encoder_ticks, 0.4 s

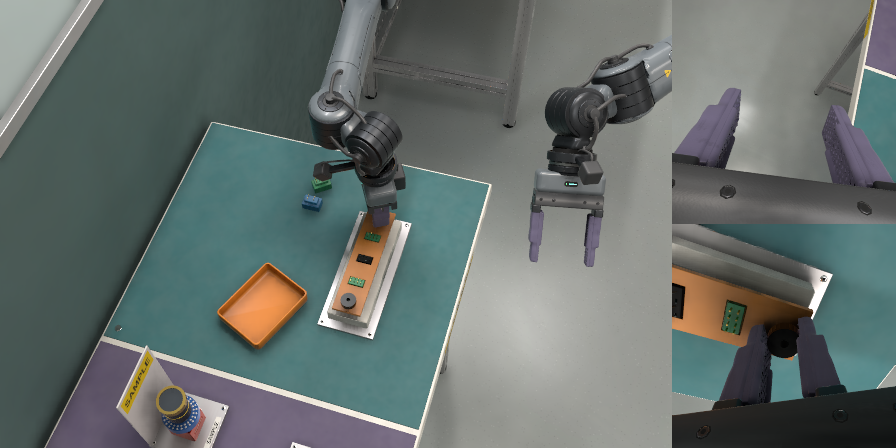R joints 17 1 5 73 -67 -91 -47, 484 -206 71, 0 0 -100, -94 -33 0, 25. L joints 36 26 -62 93 1 -65 -115, 622 87 217, 75 1 -66, 1 -100 0, 68. Torso joints 642. Base. Camera 1259 -64 1302, -51 -15 -85, -15 98 -8
2237,2056,2101,2883,1282,1017,1515,25,2459,2340,1339,3102,2055,1313,740,68,642,0,0,2048

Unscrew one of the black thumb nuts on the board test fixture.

2245,2060,2098,2875,1247,1019,979,14,2459,2340,1339,3102,2055,1313,740,68,642,0,0,2048
